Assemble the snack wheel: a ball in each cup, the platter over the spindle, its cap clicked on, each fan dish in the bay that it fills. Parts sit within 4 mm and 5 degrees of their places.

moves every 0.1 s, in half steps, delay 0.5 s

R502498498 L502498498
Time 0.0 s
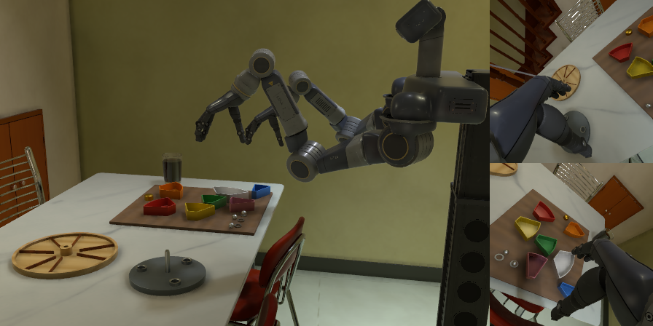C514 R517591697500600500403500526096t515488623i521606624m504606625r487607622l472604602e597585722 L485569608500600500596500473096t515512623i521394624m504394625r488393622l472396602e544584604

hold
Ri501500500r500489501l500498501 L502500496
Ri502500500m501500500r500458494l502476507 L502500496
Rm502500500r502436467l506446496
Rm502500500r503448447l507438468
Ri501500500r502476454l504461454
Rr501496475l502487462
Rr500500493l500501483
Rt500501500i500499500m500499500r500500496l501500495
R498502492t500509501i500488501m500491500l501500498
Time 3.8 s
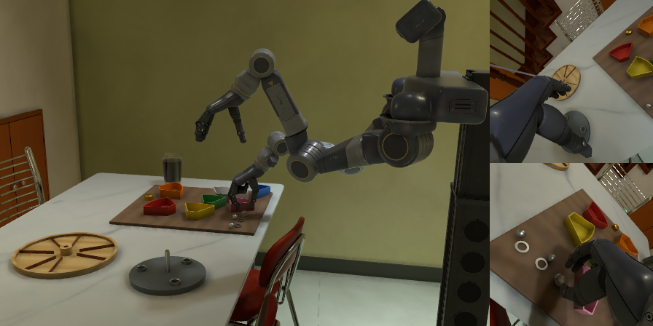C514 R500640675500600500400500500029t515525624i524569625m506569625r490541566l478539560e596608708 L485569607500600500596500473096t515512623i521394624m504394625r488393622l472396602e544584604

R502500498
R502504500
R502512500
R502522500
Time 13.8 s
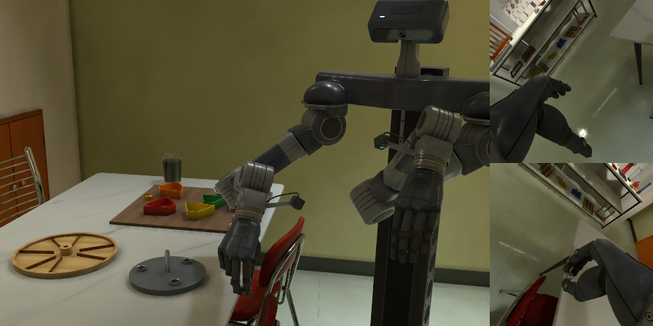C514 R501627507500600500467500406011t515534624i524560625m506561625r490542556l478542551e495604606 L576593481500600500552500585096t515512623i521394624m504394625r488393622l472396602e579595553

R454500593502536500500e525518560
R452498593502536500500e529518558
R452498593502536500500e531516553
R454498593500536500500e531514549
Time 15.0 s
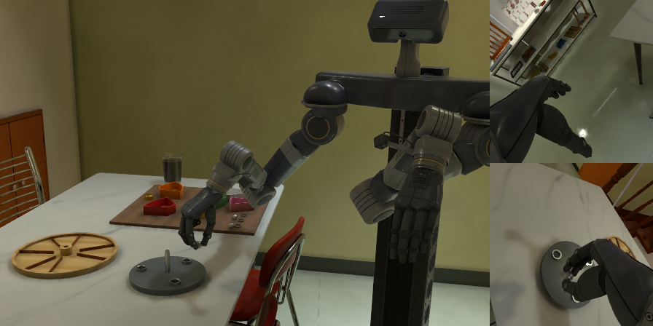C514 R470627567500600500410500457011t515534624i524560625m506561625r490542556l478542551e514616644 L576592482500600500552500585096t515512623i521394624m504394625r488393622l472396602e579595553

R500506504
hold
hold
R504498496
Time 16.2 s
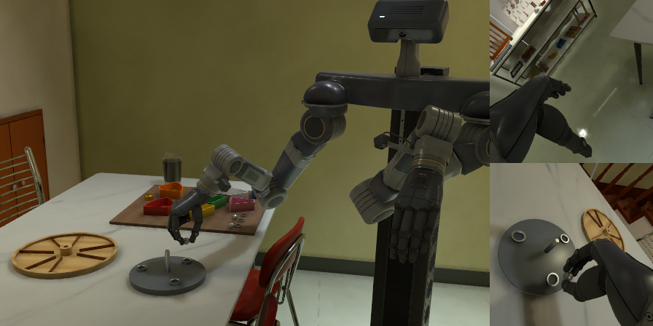C514 R462633579500600500403500476012t515533624i524560625m506561625r490543556l478542551e521620646 L576593482500600500552500585096t515512623i521394624m504394625r488393622l472396602e579595553

R502514500
hold
hold
Rt500506499
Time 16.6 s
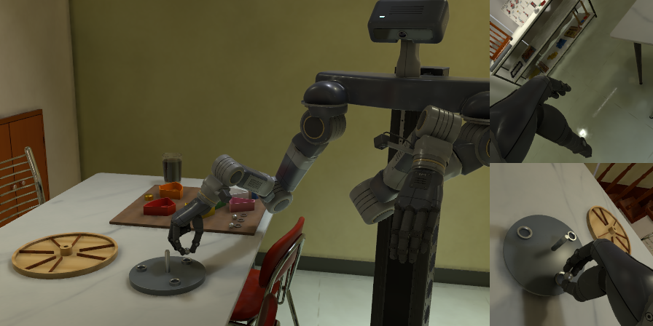C514 R463641579500600500403500476012t515533624i524560625m506561625r490543556l478542551e527623646 L576593482500600500552500585096t515512623i521394624m504394625r488393622l472396602e579595553

Rt500502500i500499500m500499500
Rt500499500i500501500m500501500
Rt500498500i500502500m500502500
Rt500497500i500504500m500504500
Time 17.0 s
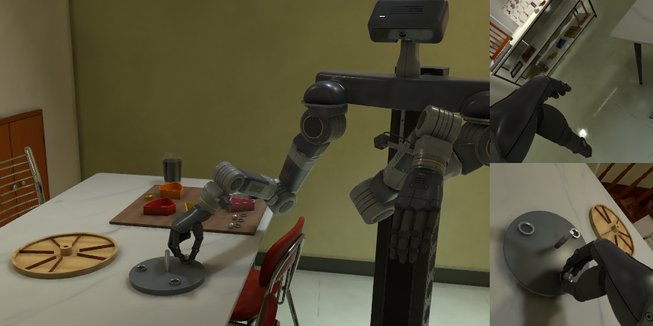C514 R462644578499600500403499476012t515533624i524560625m506561625r490543556l478542551e528623646 L576593482500600500552500585096t515512623i521394624m504394625r488393622l472396602e579595553

Rt500496500i500505500m500505500
Rt500494499i500507500m500508500r500499502l501498502
Rm500506500r500498506l500499502
Rm500503500r500499505l501498506
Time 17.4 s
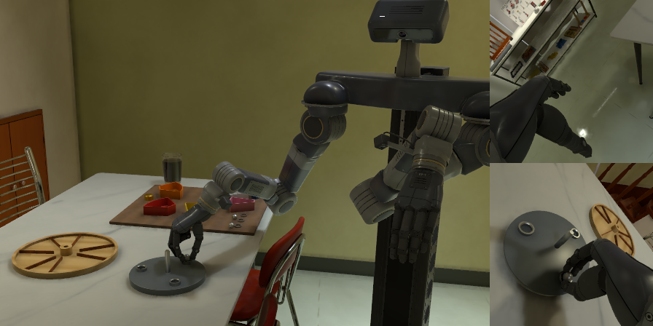C514 R463644578499600500403499476014t515532625i524561625m506561625r490543556l478542551e528623646 L576593482500600500552500585096t515512623i521394624m504394625r488393622l472396602e579595553

Rt500498500r500499503l500499503
Rr500500502l501498503
R504488502r500500502l501499503
R504476506r500500502
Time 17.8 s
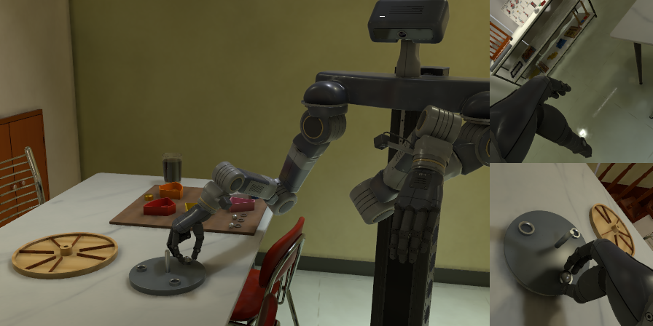C514 R463644578500600500403499476025t515527624i524567625m506568625r490542557l478541552e528623646 L576593482500600500552500585096t515512623i521394624m504394625r488393622l472396602e579595553

R508460518500502500500r500500502
R513450534r500500502
R521456556500502500500l500501501e524506514
R527470574e564534487
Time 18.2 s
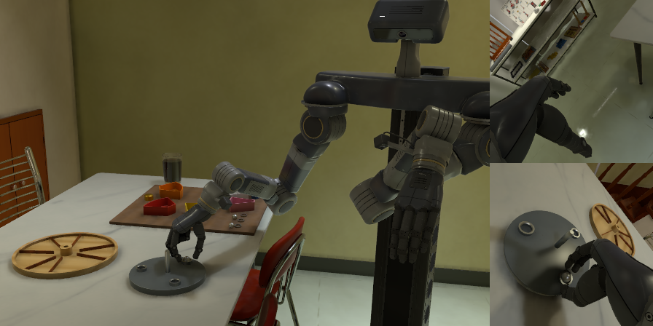C514 R463643578500600500403500476030t515524624i524569625m506569625r490541562l478539556e527623646 L576593482500600500552500585096t515512623i521394624m504394625r488393622l472396602e579595553

R529484578500502500500r500499501e593558434
R527494576502504500500e594556402
R529500580e580538405
R534502591502504498500e565522419
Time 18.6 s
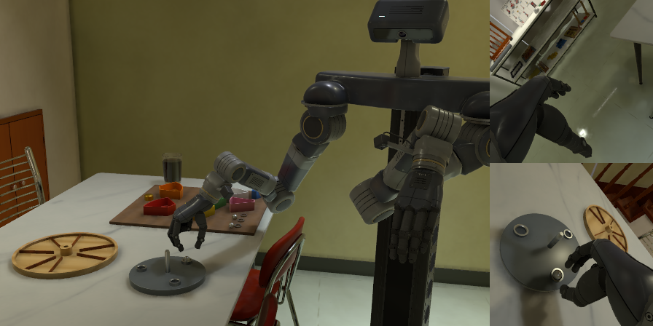C514 R464635584499600500403499477030t515524624i524569625m506569625r490541565l479539559e529623649 L576593482500600500552500585096t515512623i521394624m504394625r488393622l472396602e579595553

R536502601e547512437
R538500601502504500500e529506455
R538500601502504500500e512504474
R536498601502504500500e498500488
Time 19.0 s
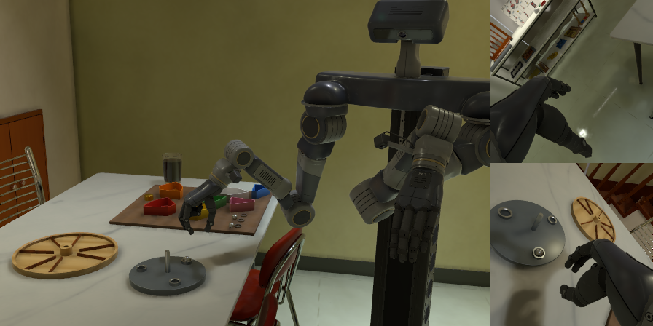C514 R470632601499600499402499479030t515524624i524569625m506569625r490540566l479539560e549634631 L577592482500600499552500585096t515512623i521394624m504394625r488393622l472396602e579595553

R536498601e488498498
R536498601500504498500e480498506
R536500601500504498500e472498510
R534506599502504500500e468498513
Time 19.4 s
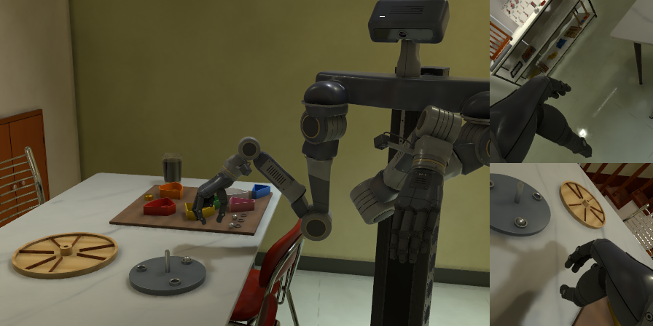C514 R478632623500600500402500482030t515524624i524569625m506569625r490540566l479539560e556636620 L576593482500600499552500585096t515512623i521394624m504394625r488393622l472396602e579595553

R532514589502504500500e472498510
R527526572e480498502
R521530550e490500496
R512524528500502500500e498500494
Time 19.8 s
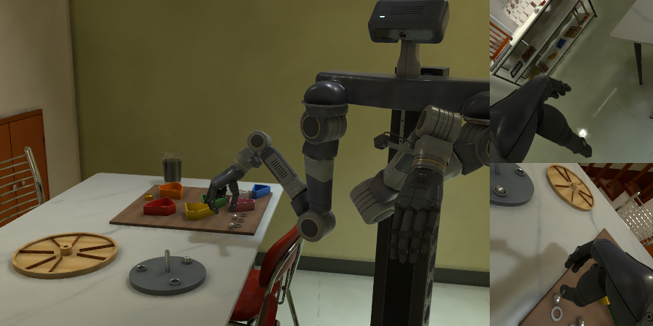C514 R486632645500600500401500485030t515524624i524569625m506569625r490540566l479539560e552635621 L576593482500600500552500585096t515512623i521394624m504394625r488393622l472396602e579595553

R506514512
R504506504
hold
hold
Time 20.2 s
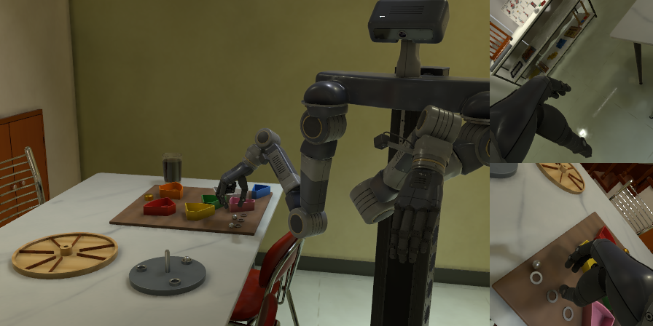C514 R492636663500600500401500487030t515524624i524569625m506569625r490540566l479539560e547635621 L576593482500600499552500585096t515512623i521394624m504394625r488393622l472396602e579595553

R500504502
R500512502502500500500
R500522500
R502528500e508502482
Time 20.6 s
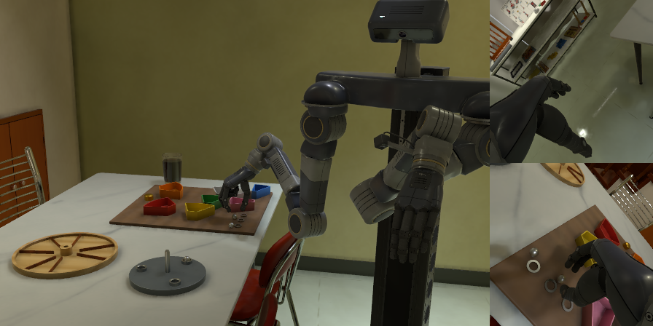C514 R493639665500600500401500487030t515524624i524569625m506569625r490540566l479539560e548635621 L576593482500600500552500585096t515512623i521394624m504394625r488393622l472396602e579595553

R502524500e504500484
R502514500
R502506502
hold
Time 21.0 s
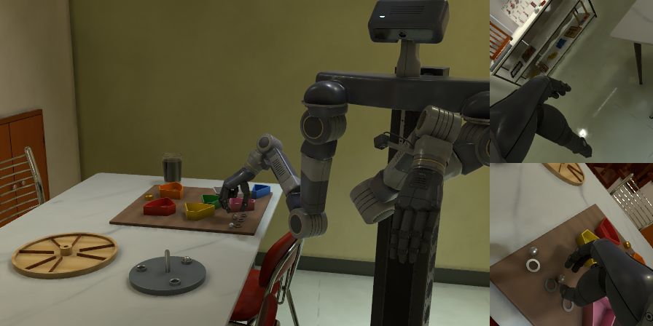C514 R493641665500600501401500487030t515524624i524569625m506569625r490540566l479539560e549635619 L576593482500600499552500585096t515512623i521394624m504394625r488393622l472396602e579595553

hold
Rt500504500i500496500m500496500
Ri500495500
Rt500504500i500495500m500496500
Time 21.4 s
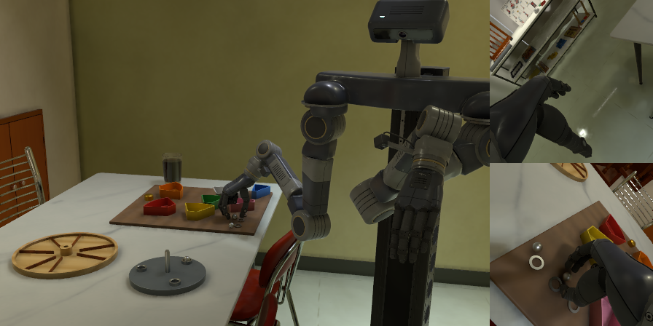C514 R493646665500600501401500487030t515524624i524569625m506569625r490540566l479539560e550635617 L576593482500600500552500585096t515512623i521394624m504394625r488393622l472396602e579595553

Rt501499500i500495500m500496500
Ri500495500m500496500
Ri500495500m500496500
Ri500495500m500495500
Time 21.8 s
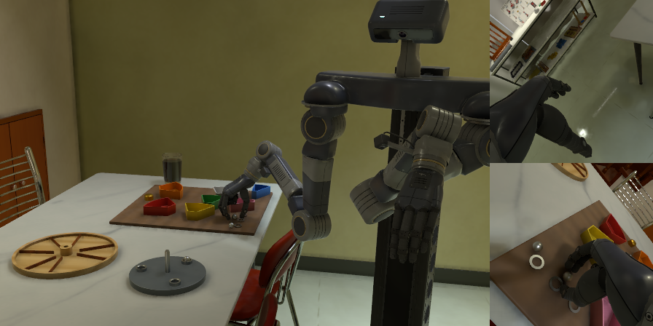C514 R493646665500600501401500487027t515525624i524567625m506567625r490540566l479539560e550635617 L576593482500600500552500585096t515512623i521394624m504394625r488393622l472396602e579595553

Ri500494500m500496500
Ri500494500m500495500
Ri500494500m500495500
Ri500495500m500495500
